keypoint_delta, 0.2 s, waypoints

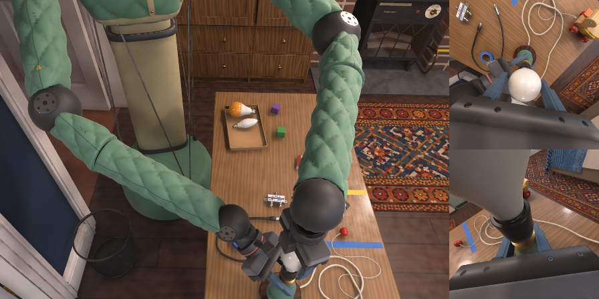R 171 821 283, 70 53 -47, -56 0 -83, 35. L 158 687 292, 0 100 0, 33 1 -94, 68. Base. Camera 930, 1 76 65, 100 -1 0

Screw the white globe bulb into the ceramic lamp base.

R500500501497500496503500503 L499500500523500517478500482 B500500500
